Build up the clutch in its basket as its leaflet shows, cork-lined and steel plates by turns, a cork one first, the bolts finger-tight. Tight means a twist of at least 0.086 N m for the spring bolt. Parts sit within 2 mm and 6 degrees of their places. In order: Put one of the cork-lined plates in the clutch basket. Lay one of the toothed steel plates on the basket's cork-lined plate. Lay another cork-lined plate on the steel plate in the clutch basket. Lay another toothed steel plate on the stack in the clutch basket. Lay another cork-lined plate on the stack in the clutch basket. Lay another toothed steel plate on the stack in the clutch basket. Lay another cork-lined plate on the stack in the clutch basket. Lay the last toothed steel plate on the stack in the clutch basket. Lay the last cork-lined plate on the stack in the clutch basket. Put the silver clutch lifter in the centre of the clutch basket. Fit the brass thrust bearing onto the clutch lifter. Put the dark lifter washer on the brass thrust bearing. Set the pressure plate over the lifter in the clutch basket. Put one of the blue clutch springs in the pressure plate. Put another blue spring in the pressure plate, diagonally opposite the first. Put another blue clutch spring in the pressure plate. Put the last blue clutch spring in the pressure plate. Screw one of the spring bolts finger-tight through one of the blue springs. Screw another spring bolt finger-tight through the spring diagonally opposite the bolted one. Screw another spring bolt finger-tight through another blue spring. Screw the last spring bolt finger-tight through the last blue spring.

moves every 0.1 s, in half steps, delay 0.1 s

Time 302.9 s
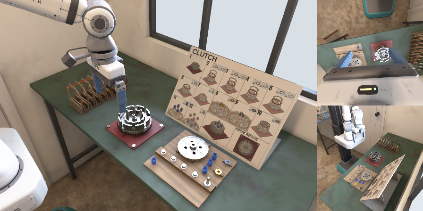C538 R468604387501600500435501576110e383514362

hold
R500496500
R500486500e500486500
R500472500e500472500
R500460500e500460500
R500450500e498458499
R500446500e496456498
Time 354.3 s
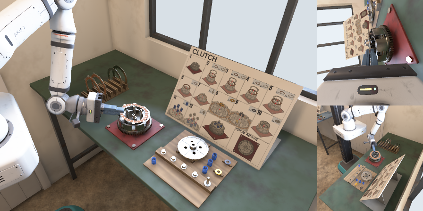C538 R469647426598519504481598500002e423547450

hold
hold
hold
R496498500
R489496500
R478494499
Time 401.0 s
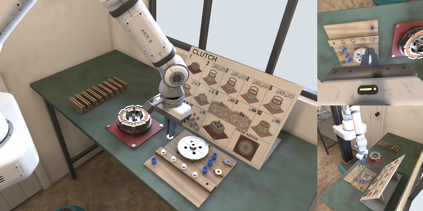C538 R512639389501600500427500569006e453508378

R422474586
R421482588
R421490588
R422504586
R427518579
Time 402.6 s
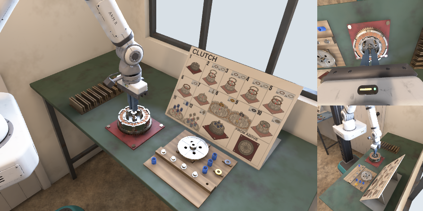C538 R479644426500600500427500569006e439504400

R501524503
R500524500
R500520500
R500514500501500498500
R500510500
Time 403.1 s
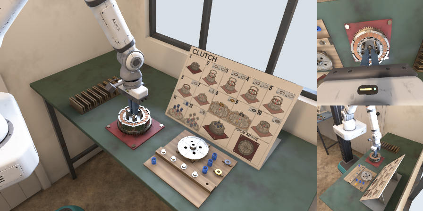C538 R479649426500600500427500569006e442507403

hold
hold
R500502500500500500510
hold
hold
hold
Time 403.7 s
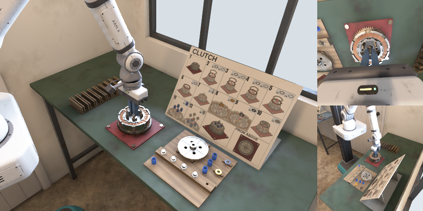C538 R479650426501600500427500569011e443508403

hold
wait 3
R500484500
R503468499500498500515
R510454491500494500500
R524452480500486500500
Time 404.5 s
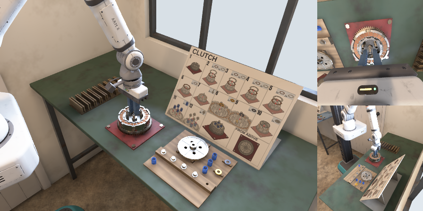C538 R479647426501600500427500568020e441506402

R550468461500472500500
R574488443500458500500
R588504430499448502500
R594506426500444500500
R595506424500442500500
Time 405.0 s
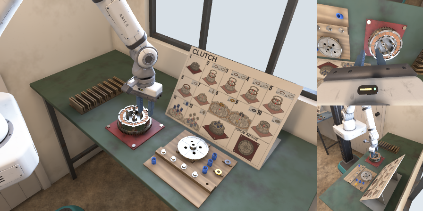C538 R493641415500600501411500546031e445505393

R598504423500442500500
R598506423500442500500
R597506425501442498500
R595506424499442497500
R598506423499442497500
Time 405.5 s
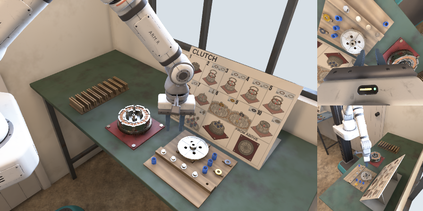C538 R518642396499600501400500496031e458514381

R601514422500444500500
R601526422500444500500
R594546426501450498500
R582562434499460497500
R555558455499476497500
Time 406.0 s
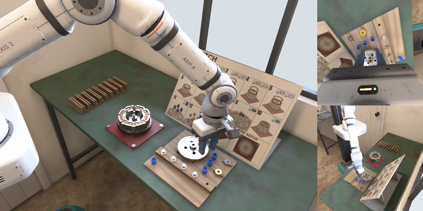C538 R543647376499600501413500450031e471530370

R530542476499488497500
R511520494
hold
R500500500500500500500
hold
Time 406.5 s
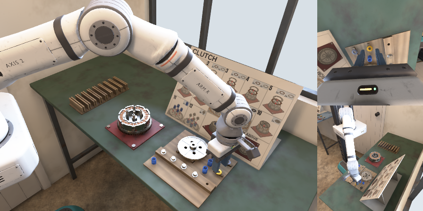C538 R551657370500600500420500440031e476542367

hold
R499506502
R501514503
R502526501
R503530499
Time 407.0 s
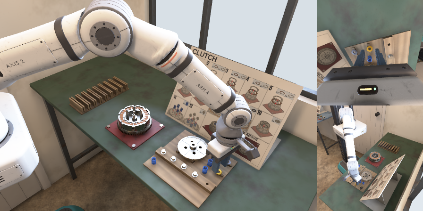C538 R551657370500600500420500440031e476543367

R501528498498500499500
R500520500
hold
hold
hold
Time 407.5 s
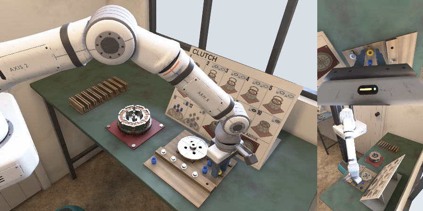C538 R551664370500600499420500440031e478547367

R500500500501500498469
hold
R500500500500500500500
hold
hold
hold
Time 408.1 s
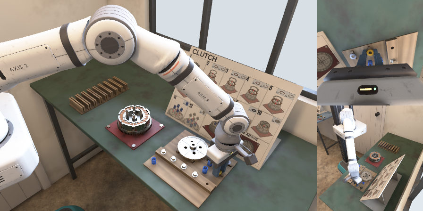C538 R551664370501600499420500440020e478547367

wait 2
R498484499
R497466501
R490448507500506500500
R477442518500512500500
R451452537500524500500
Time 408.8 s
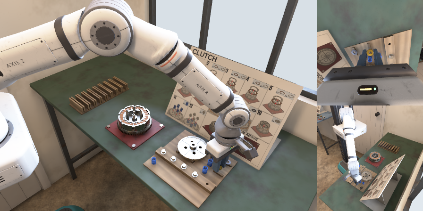C538 R550656371501600499418500442020e476543368

R427464555500534500500
R413472566499542502500
R406472572499544502500
R403474575501546503500
R401472574502546501500
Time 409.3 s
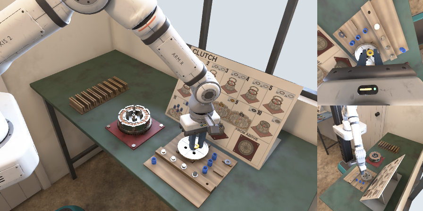C538 R530648386501600499404501471020e467524376

R404472573502546501500
R404472573499546502500
R403474575499548502500
R403478575499552502500
R403486575502558501500
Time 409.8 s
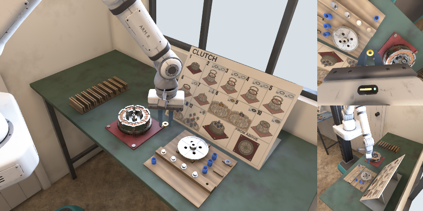C538 R506641405501600499401501513020e453510386

R403494575502562501500
R406506572502564501500
R413514566499562502500
R437518548500548500500
R460516530500530500500
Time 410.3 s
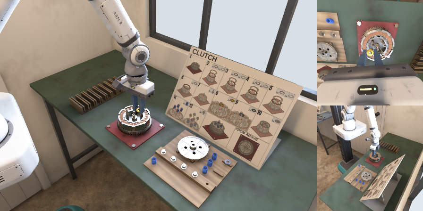C538 R482642423500600499421501561020e441504397

R483510514502514501500
hold
hold
hold
R500504500
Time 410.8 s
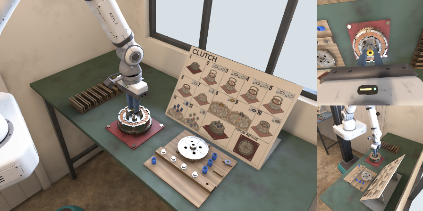C538 R479644426500600500427500568020e440504401

R500508500
R500512500
R500514500501500498500
R499512497
R498508499
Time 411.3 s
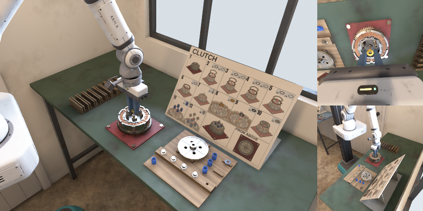C538 R479646426501600500427500568020e441506402

R500502500
hold
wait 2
R500506500
R500514500
R500522500
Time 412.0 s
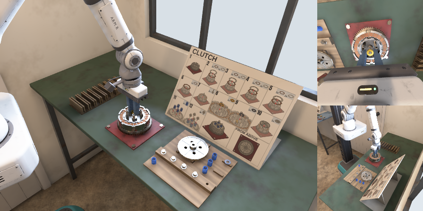C538 R479647426501600501427500568020e442506402

R500526500
R500522500
R500516500500500500510
R500508500500500500507
hold
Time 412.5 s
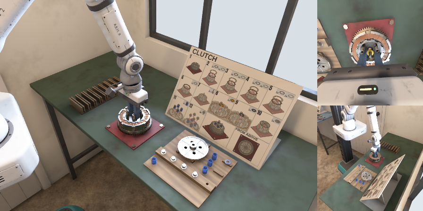C538 R479653426501600501427500568020e445510404

hold
hold
hold
R498482499
R501464498500500500504
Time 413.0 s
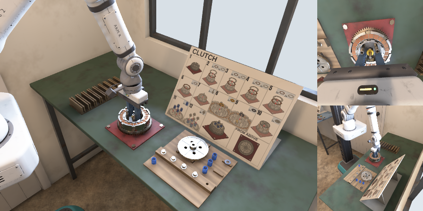C538 R479653426501600501427500568027e445510404

R506442496500496500500
R517436490500490500500
R544454476500476500500
R571478459500462500500
R596498447499448502500
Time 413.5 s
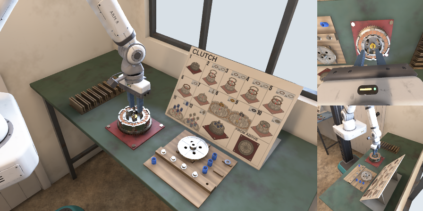C538 R483641424501600501422501562031e440503398

R608504441500442500500
R612506436500438500500
R614506435500438500500
R616506436500436500500
R614506437501436498500
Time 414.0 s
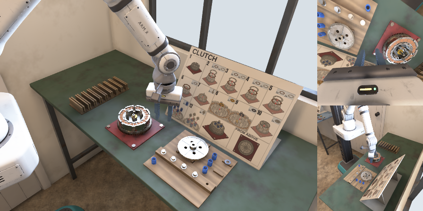C538 R510641409500600501401500517031e453511389

R614506437501436498500
R614506437499438497500
R616512436499438497500
R617522434501438498500
R612544436500444500500
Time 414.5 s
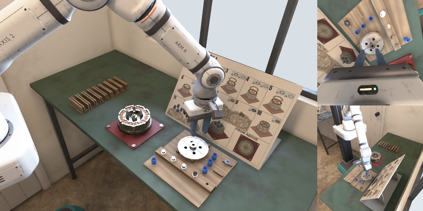C538 R539643392500600500407500463031e467526379

R601564445500454500500
R570564461499470497500
R538546478499486497500
R514520493
R504508500
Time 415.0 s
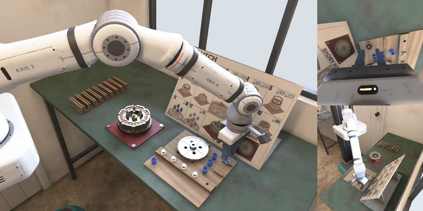C538 R560656380499600500425499434031e479552373

R502502501501500498500
hold
hold
R499504502
R499512502
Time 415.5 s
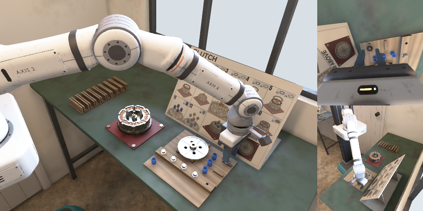C538 R560657380500600500425500433031e479553372

R500524500
R503532499498500499500
R503528499
R499520502
R500508500501500498500
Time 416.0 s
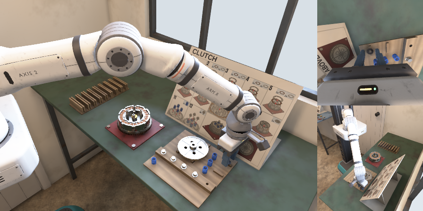C538 R561662380500600499425500433031e480558373

hold
hold
R500498500500500500469
hold
hold
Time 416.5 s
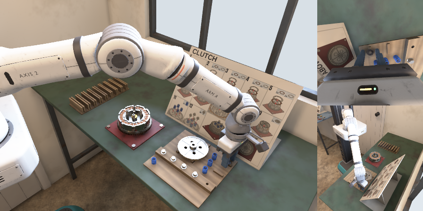C538 R561663380501600500425500433031e480558373

hold
hold
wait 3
R500484500
R497466501
R486448507500506500500
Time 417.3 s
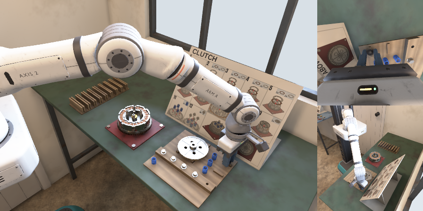C538 R561663380501600500425500433020e480558373

R471444516500512500500
R444450532500526500500
R418464546499536502500
R399472555499544502500
R392474559499546502500
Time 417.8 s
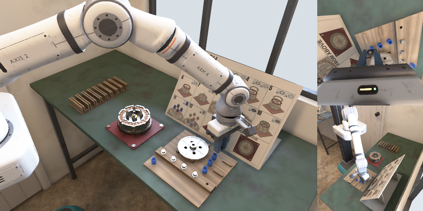C538 R551651386501600500416501446020e474539376

R390474560499548502500
R390474560502550501500
R390474560502550501500
R390472560501548503500
R390474560499550502500
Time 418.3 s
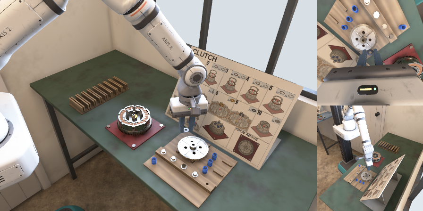C538 R523645401501600500401501486020e460518385

R392478561499552502500
R392484561499558502500
R392492561502566501500
R393504557502570501500
R402514553499568502500
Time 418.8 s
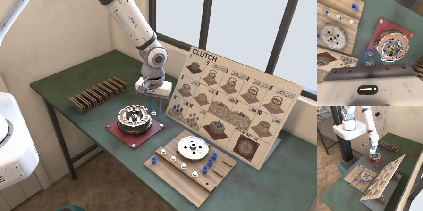C538 R495640417501600500406501535020e446506394

R427518540499552502500
R455518526502534501500
R479510513502516501500
hold
hold
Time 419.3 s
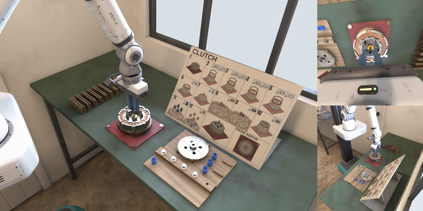C538 R479644426500600500427500568020e440504401

hold
R503504499
R503508499
R502514501
R500516500501500498500
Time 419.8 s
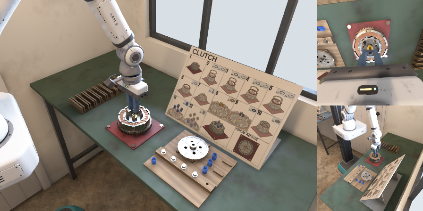C538 R479644426500600500427500568020e440505401

R500512500
R500506500
R500502500
hold
hold
